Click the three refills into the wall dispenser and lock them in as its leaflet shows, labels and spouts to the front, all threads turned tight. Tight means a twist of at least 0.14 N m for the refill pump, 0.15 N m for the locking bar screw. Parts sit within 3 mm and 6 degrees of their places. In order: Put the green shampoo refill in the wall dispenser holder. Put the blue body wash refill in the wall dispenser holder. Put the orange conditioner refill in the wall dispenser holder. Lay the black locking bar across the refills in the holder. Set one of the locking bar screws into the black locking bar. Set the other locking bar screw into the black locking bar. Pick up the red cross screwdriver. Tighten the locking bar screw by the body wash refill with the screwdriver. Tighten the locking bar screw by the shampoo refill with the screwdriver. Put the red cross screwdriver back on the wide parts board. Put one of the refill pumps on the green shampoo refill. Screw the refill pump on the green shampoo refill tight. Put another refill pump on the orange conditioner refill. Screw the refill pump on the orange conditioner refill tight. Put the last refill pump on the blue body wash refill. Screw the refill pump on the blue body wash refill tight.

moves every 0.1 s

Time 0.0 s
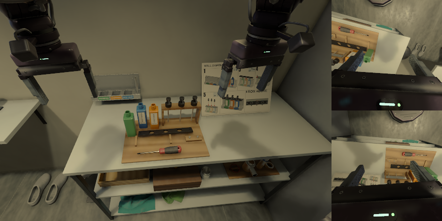C542 R549558332500600500403500476110e587491266 L437559327500600500403500476110e419491252 E486541

R499499498 L499500498
R500498498 L499498498
R500494499e498494503 L499494499e502495503
R499488499e498488503 L500488499e501489503
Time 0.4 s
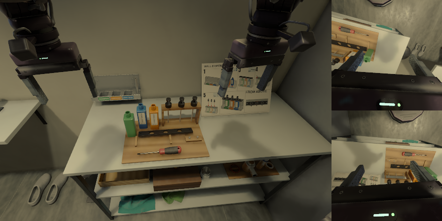C542 R549558332500600500403500476110e587492266 L436559327500600500403500476110e419492252 E486541

R499483498e499483503 L500484498e500484503
R500479498e498480502 L499480498e501481502
R500475498e496477502 L499475498e504479502
R499473499e494477501 L500472498e506479502
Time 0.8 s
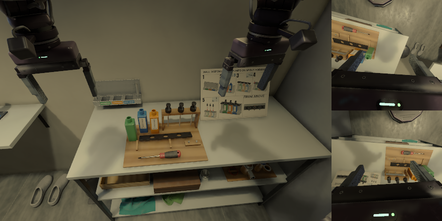C542 R549557332500600500403500476110e586492266 L436558327500600500403500476110e419492251 E486541

R499477499e496479502 L500477498e503481503
R499480498e498480503 L499481499e501481503
R499481498e499480503 L499481499e501481503
R500479499e498480503 L500479498e501480503
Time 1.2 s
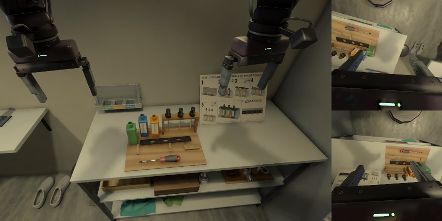C542 R549556332500600500403500476110e586492265 L436558327500600500403500476110e420492251 E486541

R500478498e498479503 L500479498e502480502
R499478498e498479502 L499479498e502480502
R499479498e498479502 L499479498e502481503
R500479498e498479503 L500479498e502481503
